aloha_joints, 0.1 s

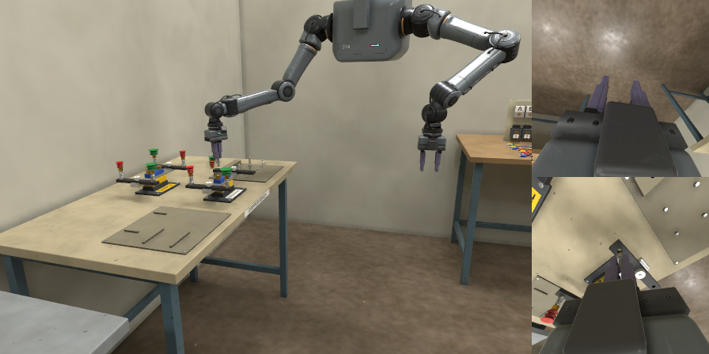R joints 25 14 25 56 -7 -85 83, 520 -508 136, 0 0 -100, -97 26 0, 9. L joints 38 69 -80 108 -54 -27 135, 301 371 137, 0 0 -100, 30 -96 0, 41. Torso joints 704. Base. Camera 1864 683 544, -79 -54 -28, -56 83 -3
[0.655, 1.208, -1.404, 1.878, -0.949, -0.479, 2.357, 0.44, 0.445, 0.248, 0.443, 0.974, -0.116, -1.480, 1.442, 0.09, 0.704, 0.000, 0.000, 0.000]

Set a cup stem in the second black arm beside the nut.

[0.655, 1.208, -1.404, 1.878, -0.949, -0.479, 2.357, 0.44, 0.445, 0.248, 0.443, 0.970, -0.115, -1.477, 1.442, 0.00, 0.704, 0.000, 0.000, 0.000]
